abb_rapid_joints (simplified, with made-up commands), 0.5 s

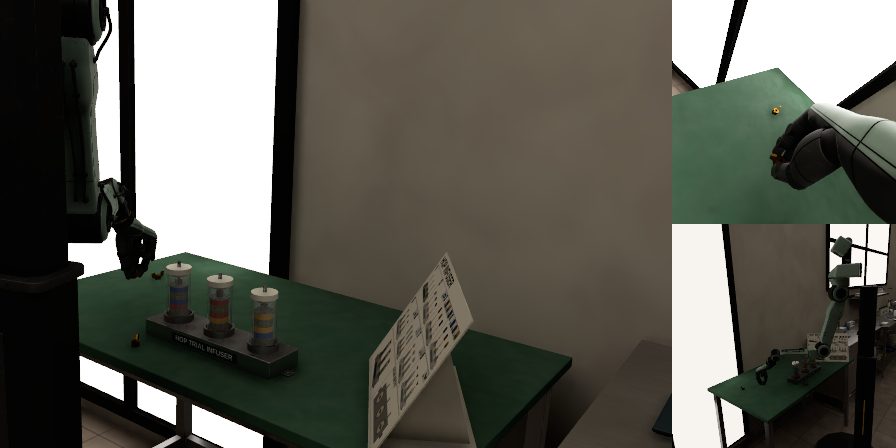R joints -26 10 83 -22 -63 39, 609 206 74, 0 0 -100, 99 -13 0, 9, tips 20 38 149, 31 65 150, 8 66 150, -13 51 69. Torso joints 821. Base. Camera -1016 -814 660, 94 27 -23, 29 -96 5
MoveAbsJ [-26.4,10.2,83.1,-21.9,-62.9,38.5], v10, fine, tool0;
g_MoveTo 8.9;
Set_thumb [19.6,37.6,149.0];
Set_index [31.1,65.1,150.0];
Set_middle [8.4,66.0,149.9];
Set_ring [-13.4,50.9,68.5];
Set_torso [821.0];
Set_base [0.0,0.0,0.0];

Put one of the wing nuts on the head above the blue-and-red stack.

MoveAbsJ [-19.8,2.2,103.1,-11.0,-69.7,17.9], v200, fine, tool0;
g_MoveTo 0.0;
Set_thumb [20.7,46.6,146.7];
Set_index [30.4,61.9,148.6];
Set_middle [8.1,62.2,148.0];
Set_ring [-13.4,50.7,68.6];
